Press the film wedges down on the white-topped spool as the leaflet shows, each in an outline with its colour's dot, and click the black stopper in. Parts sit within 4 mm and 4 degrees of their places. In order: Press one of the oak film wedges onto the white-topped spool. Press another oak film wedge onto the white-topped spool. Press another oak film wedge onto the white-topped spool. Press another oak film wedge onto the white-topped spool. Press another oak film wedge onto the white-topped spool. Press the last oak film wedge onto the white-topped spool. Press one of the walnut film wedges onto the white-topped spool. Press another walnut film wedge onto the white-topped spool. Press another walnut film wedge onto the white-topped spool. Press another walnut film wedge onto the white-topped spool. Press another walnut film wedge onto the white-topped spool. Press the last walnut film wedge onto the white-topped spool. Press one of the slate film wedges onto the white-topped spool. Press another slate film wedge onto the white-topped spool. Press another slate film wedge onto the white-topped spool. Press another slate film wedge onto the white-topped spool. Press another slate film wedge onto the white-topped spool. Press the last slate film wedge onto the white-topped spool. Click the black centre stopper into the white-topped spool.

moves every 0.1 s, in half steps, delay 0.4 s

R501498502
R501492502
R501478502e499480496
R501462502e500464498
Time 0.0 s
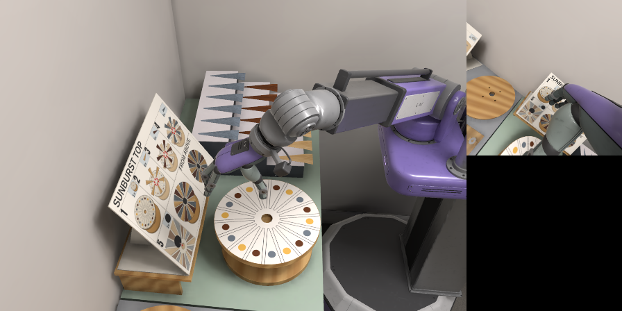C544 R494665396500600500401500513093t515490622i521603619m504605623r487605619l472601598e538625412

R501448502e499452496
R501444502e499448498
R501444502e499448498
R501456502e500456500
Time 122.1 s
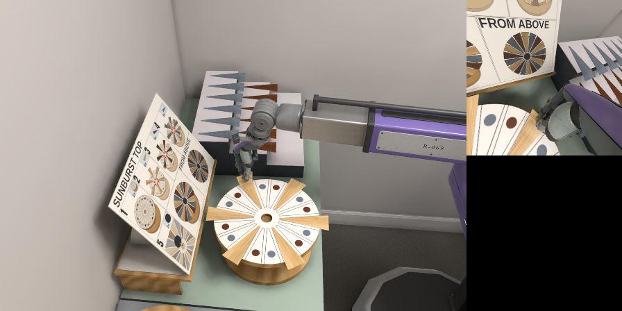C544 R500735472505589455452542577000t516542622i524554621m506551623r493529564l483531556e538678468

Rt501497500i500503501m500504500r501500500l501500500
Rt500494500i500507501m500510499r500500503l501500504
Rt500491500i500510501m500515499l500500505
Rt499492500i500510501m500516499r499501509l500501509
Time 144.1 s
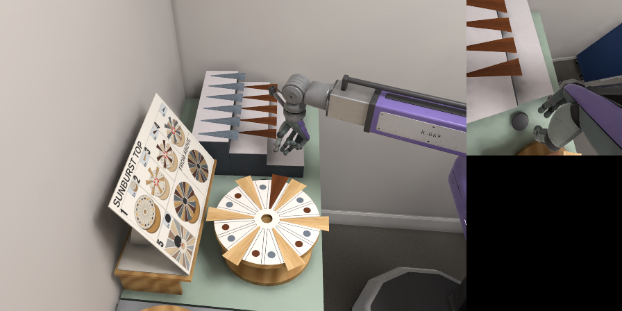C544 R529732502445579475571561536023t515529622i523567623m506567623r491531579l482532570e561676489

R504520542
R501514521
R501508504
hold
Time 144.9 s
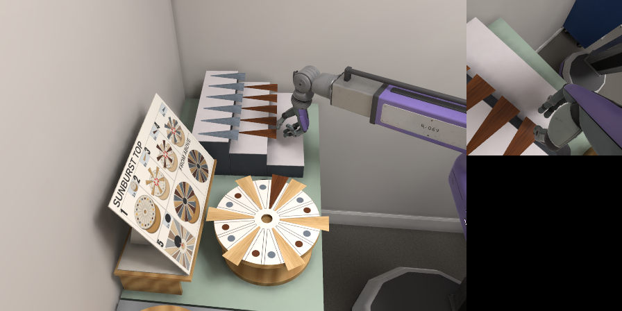C544 R534741531429571506571571499023t515529622i523567623m506567623r491531579l482532570e569684509

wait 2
R489510501
R479522503m500499499
R470520503
R473508501t500501501i500496500m500497500
R479496501t500501500i500497500m501500500
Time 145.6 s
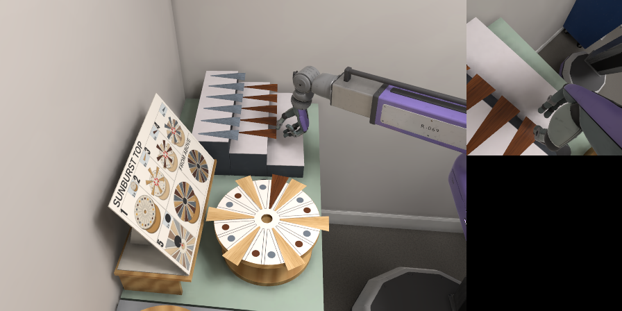C544 R533741531429571507571571499023t515529622i523567623m506567623r491531579l482532570e569684509

R485490500t501506498i500495499m500498499r500500498l501500499
R492488500t500502500i500498500m500499500r500500499l500500501
R496488501t500503500i500497499m500496500l500500501
Rt500502501i500498500
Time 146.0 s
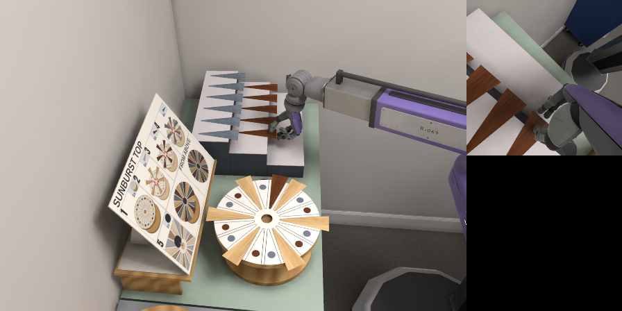C544 R528744532430571506571571499021t515529622i524565623m506565623r491531579l482532570e564687510

Rt500501500i500500501m500499500
Rt501506498i500498500m500498499r500499497l501500498
Rt500502500i501500500m500498500r500500499l500500501
Rt500503501i500497500m500496501r500500501
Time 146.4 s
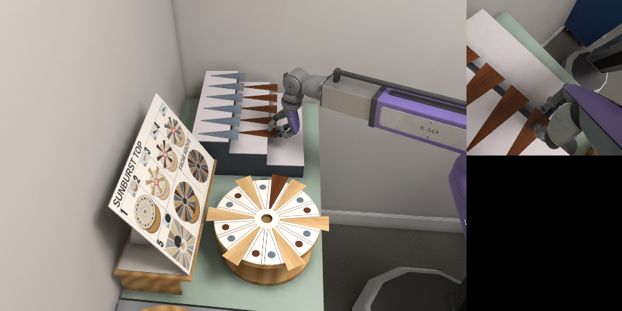C544 R526742532430571506571571499014t515533622i523561622m506563623r491531578l482532570e561686510

Rt499502501i500495499m500497501r500500501
Rt499504500m500496500
Rt500505500i500495499m500495500
Rt500504500i500496499m500495500
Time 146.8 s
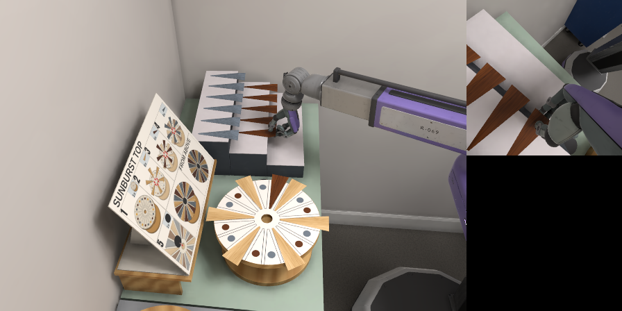C544 R526742532430571506571571499009t516537621i524560622m507560622r491531577l482532570e561685510

Rt500501500i500499500m500497500
Rt501505497i499497499m500499498r500500498l501500499
Rt501511495i498495498m499497497r500499496l502500497
Rt502514493i498493497m499495496l502499496
